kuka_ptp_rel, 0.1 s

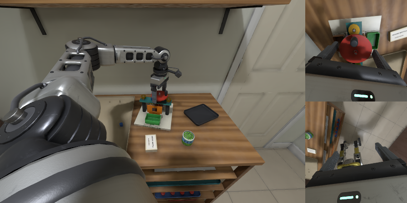R joints 138 45 -107 107 -53 98 -120, 361 -181 365, 0 0 -100, 0 -100 0, 110. L joints 111 74 -118 88 -84 83 -54, 430 462 145, 0 0 -100, -91 -41 0, 104. Torso joints 446. Base. Head 53 37. Camera 92 70 493, 48 64 -60, 80 -60 0

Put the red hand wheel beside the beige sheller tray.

L: PTP_REL {A1 -0.06, A2 -0.05, A3 0.01, A4 -0.08, A5 0.00, A6 -0.07, A7 -0.03}
L: GRIP(76.8)
